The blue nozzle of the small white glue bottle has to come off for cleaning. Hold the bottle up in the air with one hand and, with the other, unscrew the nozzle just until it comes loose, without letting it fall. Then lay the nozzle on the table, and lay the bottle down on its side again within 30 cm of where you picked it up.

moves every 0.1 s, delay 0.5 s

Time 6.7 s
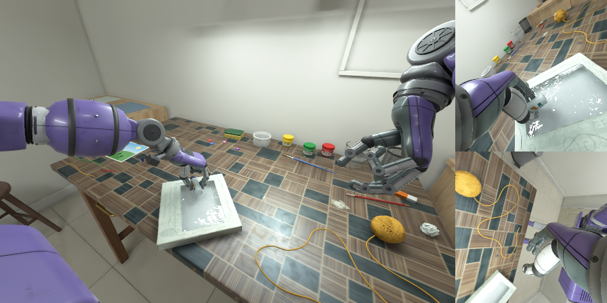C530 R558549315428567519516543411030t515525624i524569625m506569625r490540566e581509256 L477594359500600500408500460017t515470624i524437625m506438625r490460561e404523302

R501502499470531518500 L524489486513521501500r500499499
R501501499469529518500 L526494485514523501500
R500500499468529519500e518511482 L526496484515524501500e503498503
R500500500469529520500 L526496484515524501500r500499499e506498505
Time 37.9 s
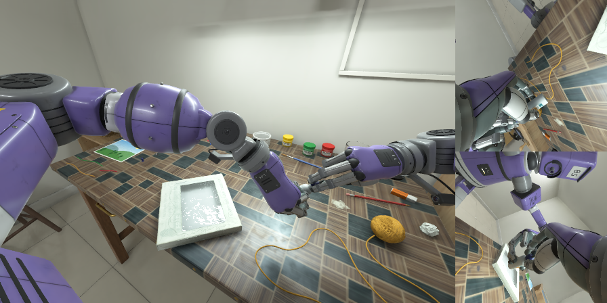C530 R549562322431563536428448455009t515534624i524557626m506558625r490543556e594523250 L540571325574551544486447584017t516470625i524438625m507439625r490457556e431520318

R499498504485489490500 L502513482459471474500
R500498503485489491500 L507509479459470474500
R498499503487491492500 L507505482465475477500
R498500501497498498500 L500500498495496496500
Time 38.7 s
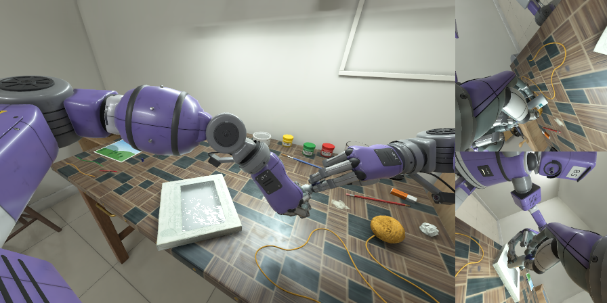C530 R550562322432568528428448454009t515534624i524557626m506559625r490543556e590524254 L541572322573551545468467589017t516470625i524438625m507439625r490457556e428524317

R500502497513509508500 L503482515539527524500
R501501499502502501500t501508498m500496499 L502495503508505505500
R499499503491493494500t501507498i498495498m500497499 L498510492475482485500e478523503
R497499505485489491500t501508498i498494498e475489527 L497515486462473476500e467537503
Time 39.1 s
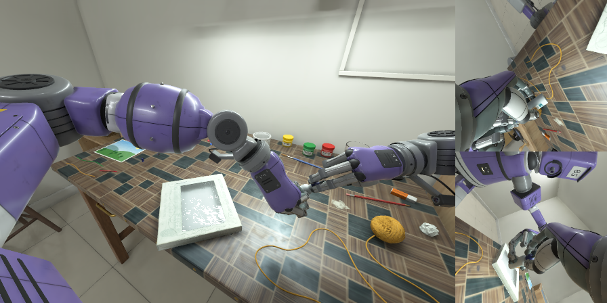C530 R549562322432563536428448455009t515534624i524557626m506559625r490543556e594523250 L540571325574551544487446583017t516470625i524438625m507439625r490457556e432520318

R498498504484489491500t500510497m500496498 L501513482460471474500
R499497503485489490500t501511496i499493497m500495498 L507509479459470474500
R498499503487491491500 L507505482464475477500
R499501501497498498500 L501500497494496495500
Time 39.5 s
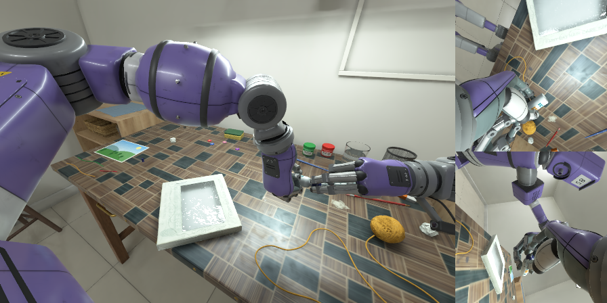C530 R549562322431550552428448455009t515534624i524557626m506558625r490543556e601526242 L540566330573552544525419553017t515470625i524438625m507439625r490457556e441510318

R500502498508506505500t501510497m500494497 L495496512526519515500
R502501496513510508500 L496490519540529525500
R501502497514510509500 L498486520543531527500t501471488i498511496
R499502498515510510500 L501483519544531528500
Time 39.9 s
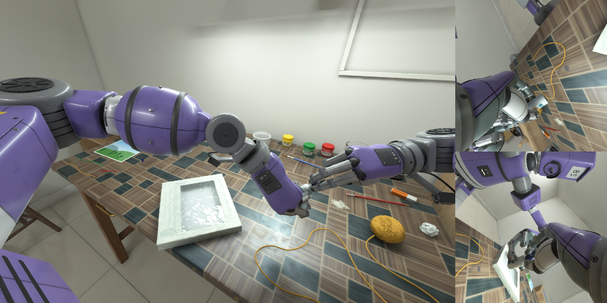C530 R549562322432566531428448455009t515534624i524557626m506559625r490543556e590523254 L541571324573551546475457587017t515470625i524438625m507439625r490457556e428524317

R500503497514510509500 L503481516541529526500
R501502498508506505500t500509498i498494498m499497499 L503486509526518516500
R499501499t500507499i498495499
R499501501500500500500t500507498m500498500
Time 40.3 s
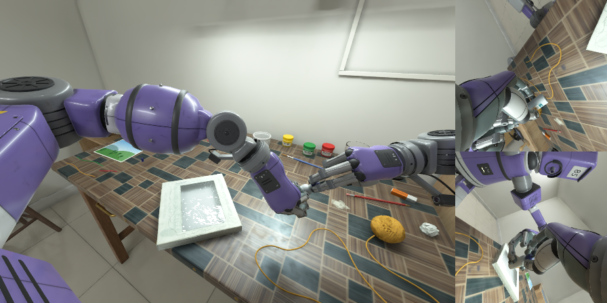C530 R549562322432564536427448455009t516534624i524557625m507558625r490543556e594523250 L540571325574551545487446583017t515470625i524438625m507439625r490457556e431521318

R500500500i499495498 L500499501501500501500
hold
R500500500499499499500 L500501500497498498500
R499499502494495496500 L497508495482487489500
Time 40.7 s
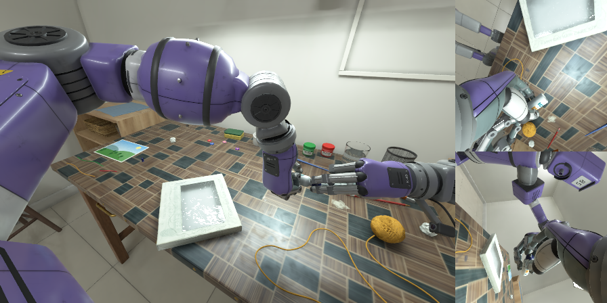C530 R549562321431547555428448455009t516533624i524557625m507558624r490543556e602527241 L541565331574552543534416542017t516470624i523438625m507438625r490457556e444507317

R499498504488491492500 L496515488466476479500
R498497505485490491500 L497516484459471474500
R498498504485490491500t500509497i499494498m500496499 L501513481459470474500
R499498504485489490500t500511497m500495498 L506510478458470473500
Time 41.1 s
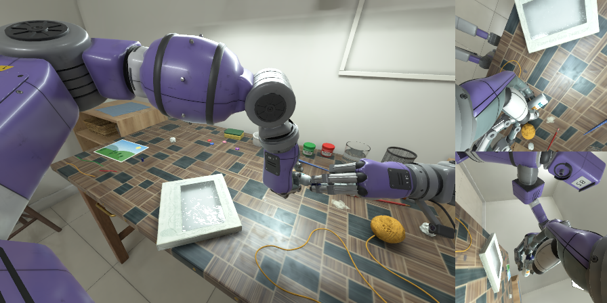C530 R549562321431546556428448455010t516533624i524557625m506558624r490543556e603527240 L541564331573552544537415538017t515470624i523438625m507438625r490457556e445507317

R499499504487490491500i499494498 L507506481464475476500
R498500501497499499500 L501500498494496496500
R500501498508507506500m499494497 L496495512525519515500
R503501496514510509500e527496474 L496490518540530524500
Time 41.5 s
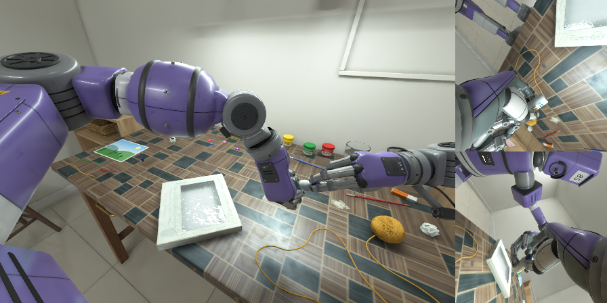C530 R549562322431558544428448454009t516533624i524557625m506558625r490543556e597524247 L540569328573552545506430571017t516470624i523438625m507439625r490457556e435517318

R500502497515511509500e526499473 L497486521544531527500e531468503
R499503497515511509500 L500483519544531527500e536465500
R500503497513509508500 L503483514538526524500e534469498
R501500500502501501500t501509497m500497499 L502495503508504505500
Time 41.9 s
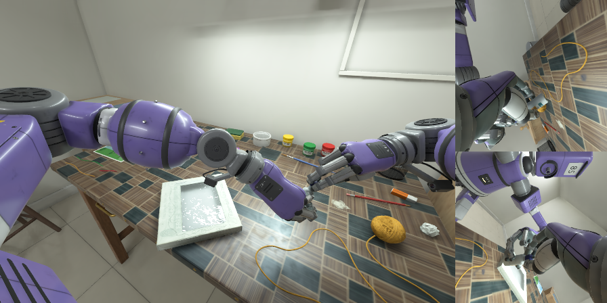C530 R549562322434571524428448455009t515534624i524557625m507559625r490543556e588524255 L541572321573551546461476589017t516470624i523438625m507439625r490457556e427525317

R499499503491493494500t501508498i499495499 L498510492476482485500
R497499505485489491500t501509497i498495498 L497516486461472476500
R499498504485489490500t501510497i498494498m500496499 L501513482458471474500
R500498503485489490500t501511496m500495498 L507509478458470473500
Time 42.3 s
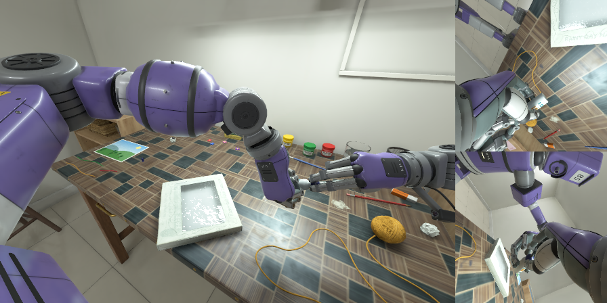C530 R549562322431554549428448455008t515534624i524557625m506558624r490543556e600524244 L540567329574551544518423561017t516470624i523438625m507439625r490457556e439513318

R498498503486490492500t501511497i499493498 L507506481464474477500
R498500501496498498500 L501501497494496495500
R500501498508507505500 L495495513526519515500
R503501496514510508500 L496489518540529525500
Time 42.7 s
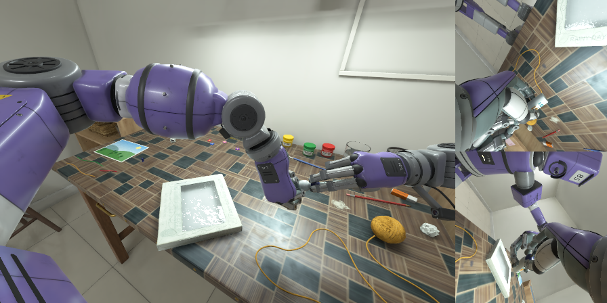C530 R549562322431560541428448455009t515534624i524557626m506558625r490543556e596524247 L540570327573551545498436577017t516470624i523438625m507439625r490457556e435518318

R501502496515510509500 L498486520543531527500
R499503497515511509500 L500483520544531527500
R500503498513509508500 L503483515538527524500
R501501499502501501500 L502495503508505506500
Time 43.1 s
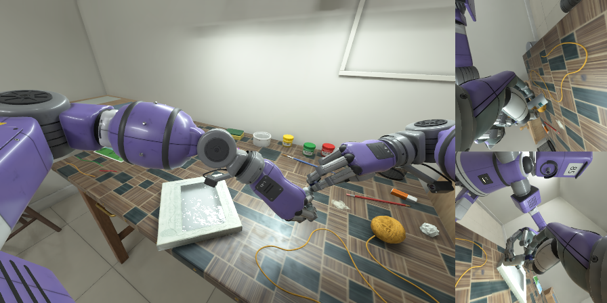C530 R549562322434571524428448455009t515534624i524557625m506559625r490543556e588524255 L541573321573551546461476589017t516470624i523438625m507439625r490457556e427527317

R499499502490493495500t500507498i499495498m500498500 L498509492477482486500e482523503
R497498505485490491500t500508498m500497500 L497515485461472476500e466536502
R498498504485489490500m500497499 L501514482458470473500
R500498503485489490500t500509497i498494498m500496498 L506509479459470473500
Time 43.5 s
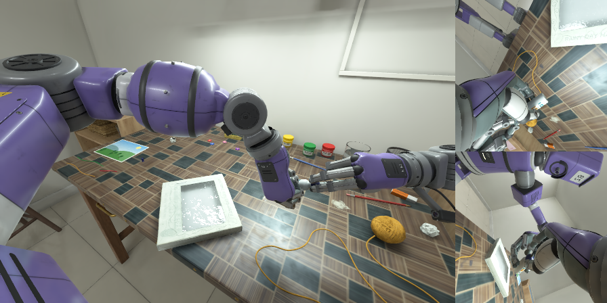C530 R549562322431554549427448455008t515534624i524557626m506558624r490543556e600525243 L540567329574551544517423561017t516470624i523438625m507439625r490457556e439513318

R499499503487491492500t501510497m500495498 L507506481465475477500
R498500501497498498500t501511497 L501501498494497496500t500472489m498516492
R500502498508506505500m500494497 L495495513526519516500
R502502496514510509500e527496474 L496490519540529525500
